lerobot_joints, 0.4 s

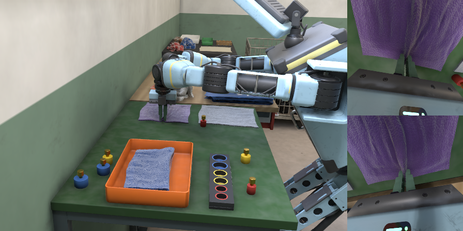R joints 107 31 -66 67 76 -96 119, 643 -250 16, 1 8 -100, 100 5 2, 6. L joints 124 -5 -101 44 -77 80 -39, 631 -27 16, 0 -7 -100, -100 -6 0, 6. Torso joints 336. Base. Camera 374 1363 530, 14 -93 -33, -99 -16 2
{"right_j1.pos": 107.0, "right_j2.pos": 31.4, "right_j3.pos": -66.4, "right_j4.pos": 67.0, "right_j5.pos": 75.5, "right_j6.pos": -96.2, "right_j7.pos": 118.9, "right_grip.pos": 5, "left_j1.pos": 123.8, "left_j2.pos": -4.8, "left_j3.pos": -101.5, "left_j4.pos": 43.9, "left_j5.pos": -77.5, "left_j6.pos": 80.3, "left_j7.pos": -38.7, "left_grip.pos": 6, "t1.pos": 336.4, "forward.pos": 0.0, "left.pos": 0.0, "turn_left.pos": 0.0}

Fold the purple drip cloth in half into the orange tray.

{"right_j1.pos": 110.1, "right_j2.pos": 31.6, "right_j3.pos": -64.7, "right_j4.pos": 68.2, "right_j5.pos": 76.4, "right_j6.pos": -100.2, "right_j7.pos": 119.8, "right_grip.pos": 6, "left_j1.pos": 127.5, "left_j2.pos": -4.2, "left_j3.pos": -99.8, "left_j4.pos": 45.2, "left_j5.pos": -76.4, "left_j6.pos": 83.4, "left_j7.pos": -38.2, "left_grip.pos": 6, "t1.pos": 336.4, "forward.pos": -0.1, "left.pos": 0.0, "turn_left.pos": 0.0}
